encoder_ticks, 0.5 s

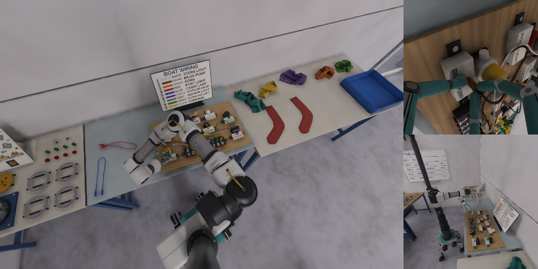R joints 90 2 -122 92 -110 96 -26, 473 -76 48, 33 -60 -73, 37 -63 68, 16, tips 0 -13 200, 7 13 199, -9 13 199. Torso joints 451. Base. Camera 28 -40 1105, 38 -27 -88, -59 -81 0
3075,2075,656,3091,791,3144,1756,16,0,-13,200,7,13,199,-9,13,199,451,0,0,2048

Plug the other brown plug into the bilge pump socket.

3089,2098,658,3114,795,3137,1750,16,0,-14,200,8,13,199,-9,12,199,451,0,0,2048
